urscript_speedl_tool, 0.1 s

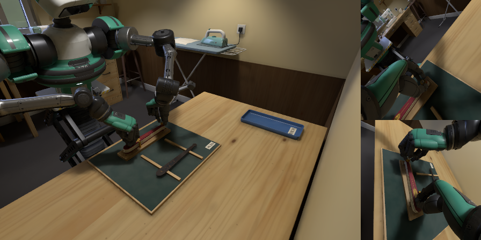R -189 447 581, 1 100 0, 98 -1 19, 0, tips 15 43 124, 24 50 125, 6 49 125, -10 43 56, -22 41 51. L -78 442 714, 1 100 2, 48 1 -88, 15, tips 19 -32 124, 24 -64 125, 6 -62 124, -10 -40 61, -21 -40 54. Base. Camera 508, 0 52 85, 100 1 0

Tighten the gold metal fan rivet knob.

speedl(in_tool([0.000, 0.000, 0.000, 0.00, 0.00, 0.00]), a=5) # right
rq_move(255) # right
set_thumb([0.000, 0.000, 0.000]) # right
set_index([0.000, 0.000, 0.000]) # right
set_middle([0.000, 0.000, 0.000]) # right
set_ring([0.000, 0.000, 0.000]) # right
set_little([0.000, 0.000, 0.000]) # right
speedl(in_tool([0.000, 0.000, 0.000, 0.00, 0.00, 0.00]), a=5) # left
rq_move(203) # left
set_thumb([-0.014, 0.014, 0.000]) # left
set_index([0.000, 0.000, 0.000]) # left
set_middle([0.000, 0.000, 0.000]) # left
set_ring([0.000, 0.000, 0.015]) # left
set_little([-0.002, 0.000, 0.014]) # left
set_base([0.000, 0.000, 0.00])
